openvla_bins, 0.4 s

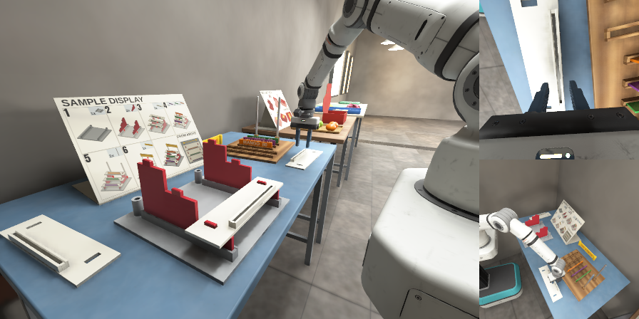R 279 -68 962, -1 95 32, -84 -18 51, 35. Base. Camera 1100, 1 -95 -32

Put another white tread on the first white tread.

128 136 131 128 130 129 81 128 128 128
